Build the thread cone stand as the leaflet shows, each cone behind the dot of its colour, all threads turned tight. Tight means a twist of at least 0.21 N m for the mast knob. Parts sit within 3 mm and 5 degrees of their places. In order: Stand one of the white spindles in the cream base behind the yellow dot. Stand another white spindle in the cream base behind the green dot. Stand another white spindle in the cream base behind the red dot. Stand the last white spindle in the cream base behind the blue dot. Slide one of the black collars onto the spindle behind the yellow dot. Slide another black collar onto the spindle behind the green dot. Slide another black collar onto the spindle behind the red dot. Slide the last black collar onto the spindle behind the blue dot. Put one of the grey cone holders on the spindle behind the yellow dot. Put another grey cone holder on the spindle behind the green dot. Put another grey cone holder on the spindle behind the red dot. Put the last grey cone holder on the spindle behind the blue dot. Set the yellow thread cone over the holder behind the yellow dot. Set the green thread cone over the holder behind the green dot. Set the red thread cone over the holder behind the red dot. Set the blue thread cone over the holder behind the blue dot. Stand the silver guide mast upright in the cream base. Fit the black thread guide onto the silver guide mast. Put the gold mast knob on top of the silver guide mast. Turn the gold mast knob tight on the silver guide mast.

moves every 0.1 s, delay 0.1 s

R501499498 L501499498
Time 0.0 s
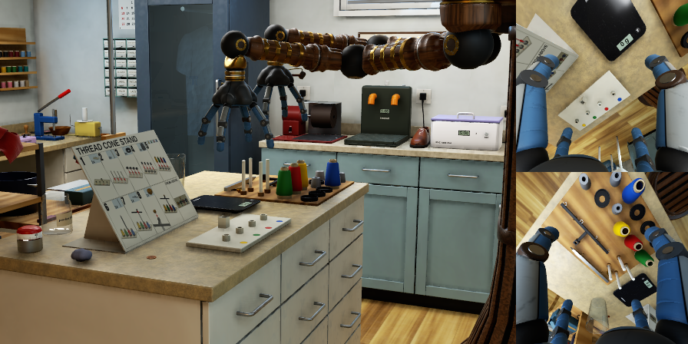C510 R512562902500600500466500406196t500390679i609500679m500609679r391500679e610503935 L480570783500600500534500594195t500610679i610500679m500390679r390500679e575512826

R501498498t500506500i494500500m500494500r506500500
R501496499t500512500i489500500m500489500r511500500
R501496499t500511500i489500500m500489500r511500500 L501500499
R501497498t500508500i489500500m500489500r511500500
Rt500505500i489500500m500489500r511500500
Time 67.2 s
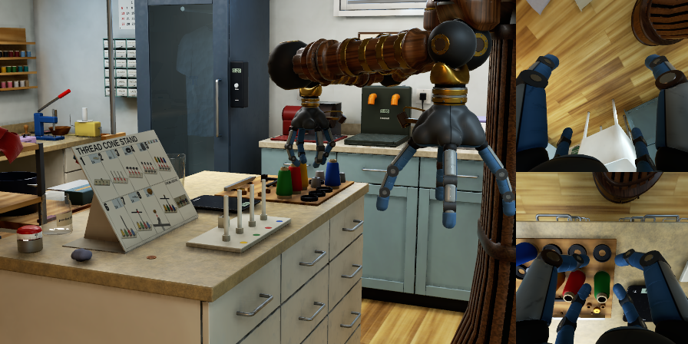C510 R539595846500600500408500462071t500455679i545500679m500545679r455500679e617524915 L582571568500600500518500598195t500610679i610500679m500390679r390500679e518511648

hold
hold
R502504500
R502511500
R501520500
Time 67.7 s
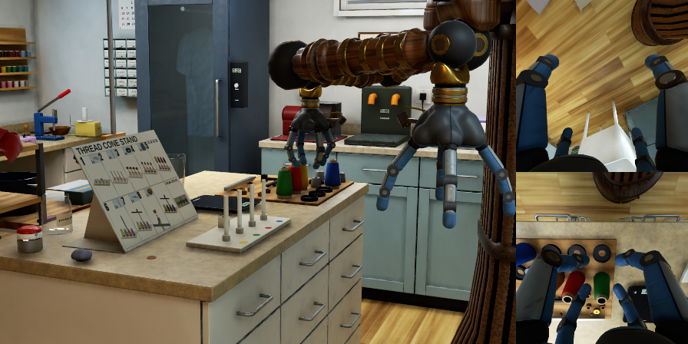C510 R540596846500600500408500462071t500455679i545500679m500545679r455500679e617524915 L582571568500600500518500598195t500610679i610500679m500390679r390500679e518511648

R501529500
R502539500e501519495
R501543500e501520494
R501538500e501519494
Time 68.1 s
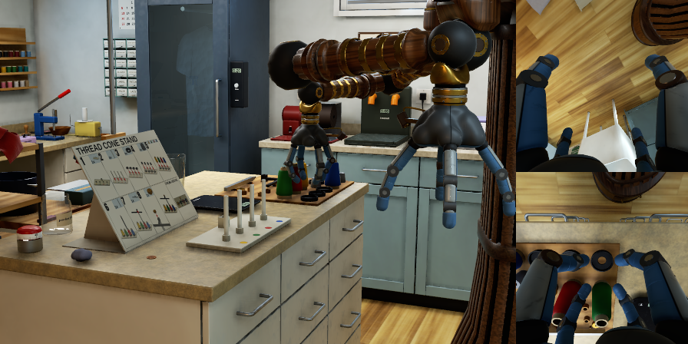C510 R540611846501600500408501462071t500455679i545500679m500545679r455500679e618531914 L582571568500600500518500598195t500610679i610500679m500390679r390500679e518511648

R502530500
R502521500
R501513500
R501506500
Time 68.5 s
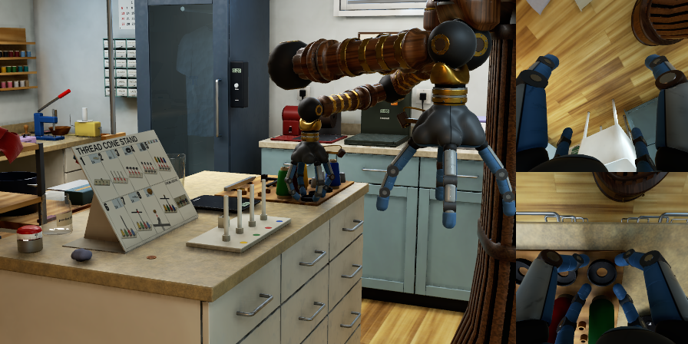C510 R540623846501600500408501462071t500455679i545500679m500545679r455500679e619538912 L582571568500600500518500598195t500610679i610500679m500390679r390500679e518511648

hold
Rt500505500i495500500m500496500r505500500
hold
Rt500505500m500495500r505500500
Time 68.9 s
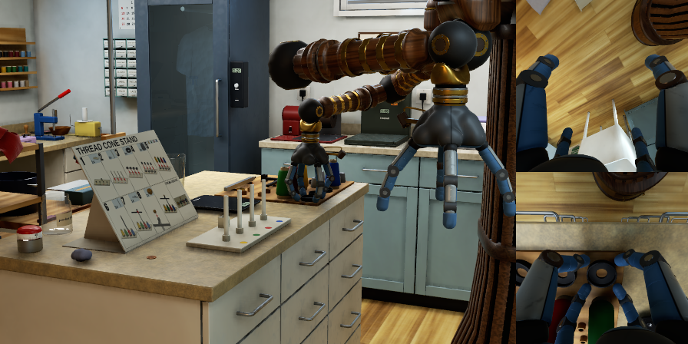C510 R540624846500600500408500462067t500458679i544500679m500544679r456500679e620539911 L582571568500600500518500598195t500610679i610500679m500390679r390500679e518511648

Rt500505500i495500500m500496500r505500500
Rt500505500m500496500r505500500
Rt500505500i496500500m500496500r505500500
Rt500505500i496500500m500496500r505500500
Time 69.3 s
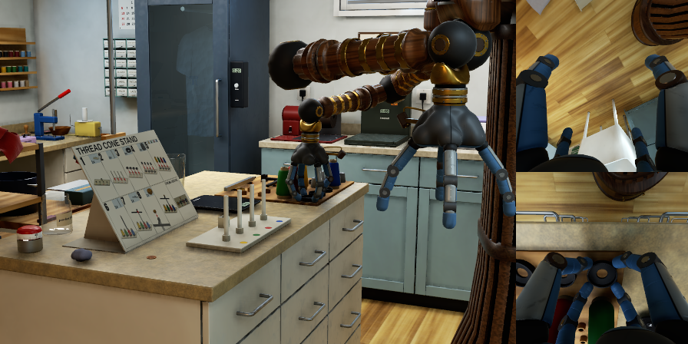C510 R540624846500600500408500462056t500463679i539500679m500539679r462500679e620539911 L582571568500600500518500598195t500610679i610500679m500390679r390500679e518511648

Rt500500499i496500500m499500500r505500500
Rt500499500i499500500r500500499
Rt500506498i494500498m499493498r507500497
Rt500511496i487500495m500486495r514500494
Rt500514494i482500492m500481492r519500492
hold
Rt500512495m500482493
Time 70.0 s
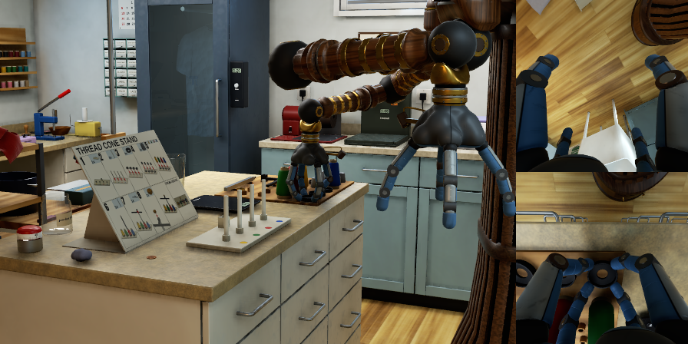C510 R540624846500600500408500462052t500466678i535500678m500537678r464500678e620539911 L582571568500600500518500598195t500610679i610500679m500390679r390500679e518511648

Rm500483493
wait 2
R501496501
R501489500
R500478499
R499468496
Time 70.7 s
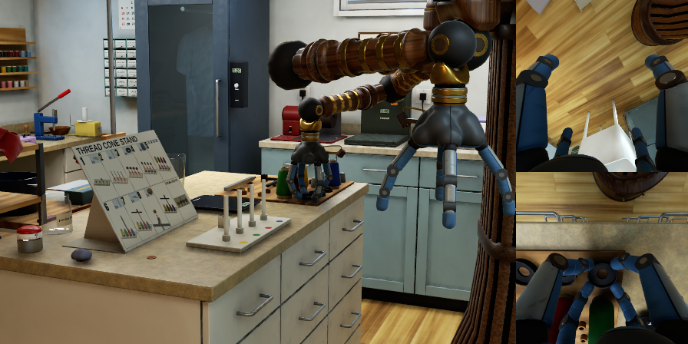C510 R540622846500600500408500462052t500466678i535500678m500537678r464500678e619538912 L582571569500600500518500598195t500610679i610500679m500390679r390500679e518511648

R496464488e483485501
R491465479e472485498
R485471467e459491491
R479478456e448497483
